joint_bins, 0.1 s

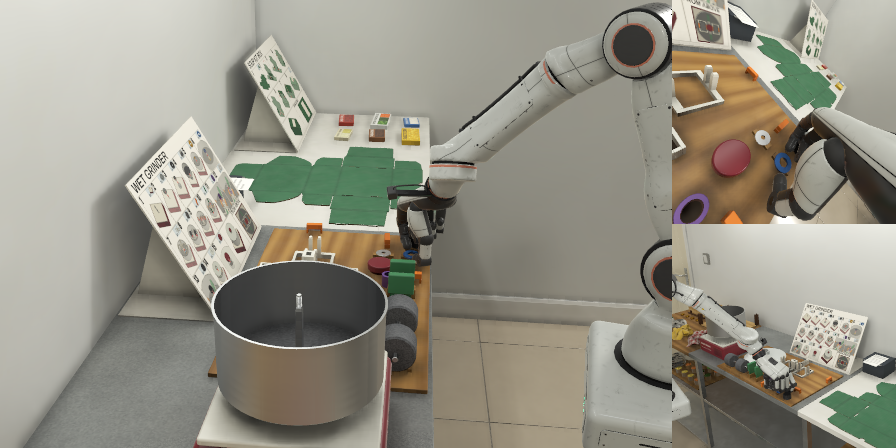R joints 23 14 122 -67 28 81, 551 -273 792, 0 0 -100, 51 -86 0, 27, tips 23 33 155, 24 100 157, 9 62 106, -14 57 94, -31 55 84. Torso joints 398. Base. Camera 266 1207 1541, 27 -87 -41, -95 -30 1

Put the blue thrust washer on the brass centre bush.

128 128 128 128 128 128 33 128 129 128 128 127 128 128 128 128 128 128 128 128 128 128 128 128 128 128
